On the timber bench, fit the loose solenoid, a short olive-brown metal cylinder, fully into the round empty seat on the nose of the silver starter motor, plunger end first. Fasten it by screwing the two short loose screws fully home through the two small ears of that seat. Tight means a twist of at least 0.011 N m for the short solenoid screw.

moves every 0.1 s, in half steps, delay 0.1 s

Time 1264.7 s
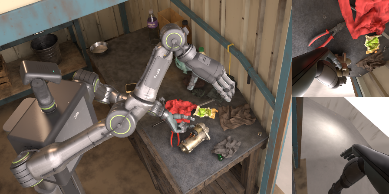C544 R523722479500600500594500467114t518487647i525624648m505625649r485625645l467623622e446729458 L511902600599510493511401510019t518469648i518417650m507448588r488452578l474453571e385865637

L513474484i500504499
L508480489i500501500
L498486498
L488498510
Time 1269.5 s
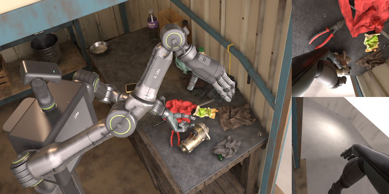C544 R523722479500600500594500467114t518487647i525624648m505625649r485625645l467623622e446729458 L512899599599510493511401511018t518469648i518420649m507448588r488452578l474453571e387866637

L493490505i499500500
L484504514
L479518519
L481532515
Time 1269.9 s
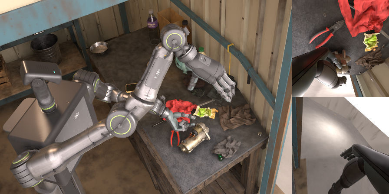C544 R524722479500600500594500467114t518487647i525624648m505625649r485625645l467623622e446729458 L511899600599510493511401511018t518469648i518419649m507448588r488452578l474453571e385864638

L487540508
L499538496
L508532487
L515518480
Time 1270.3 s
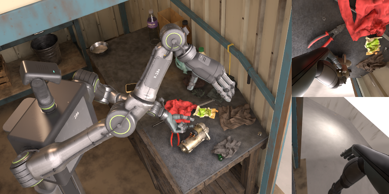C544 R523722479500600500594500467114t518487647i525624648m505625649r485625645l467623622e446729458 L510906601599510492510401511018t518469648i518419649m507448588r488452578l474453571e383867635

L515504480
L508490489
L498478498
L491476507
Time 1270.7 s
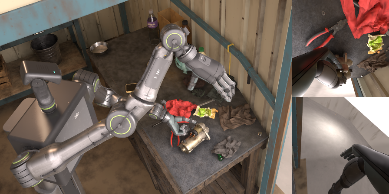C544 R524722479500600500594500467114t518487647i525624648m505625649r485625645l467623622e446729458 L512906599599510493511401511018t518469648i518419649m507448588r488452578l474453571e385868633

L486478510
L489478508i500501500
L493478505
L500476498
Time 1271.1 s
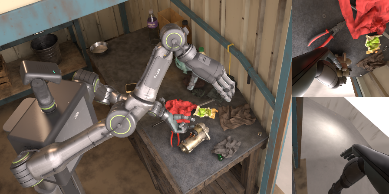C544 R523722479500600500594500467114t518487647i525624648m505625649r485625645l467623622e446729458 L511903600599510493511401511019t518469648i518417650m507448588r488452578l474453571e384866636

L505474491i500503500
L510472485i500505499
L512476486i501507499
L505482493i500503499
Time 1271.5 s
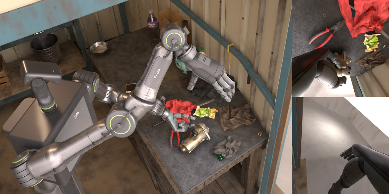C544 R523722479500600500594500467114t518487647i525624648m505625649r485625645l467623622e446729458 L512899599599510493511401511018t518469648i518420649m507448588r488452578l474453571e387865637

L493492503i499500500
L484504514i500499500
L479518519i500499500
L481530515
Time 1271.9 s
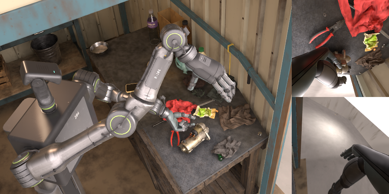C544 R524722479500600500594500467114t518487647i525624648m505625649r485625645l467623622e446729458 L511899600599510493511401511018t518469648i518420649m507448588r488452578l474453571e385864638

L487538508
L499538496
L508534487
L515520480
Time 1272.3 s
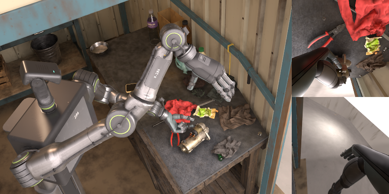C544 R523722479500600500594500467114t518487647i525624648m505625649r485625645l467623622e446729458 L510906601599510492510401511018t518469648i518420649m507448588r488452578l474453571e383867635

L515506482
L506488489
L498478498
L491476507
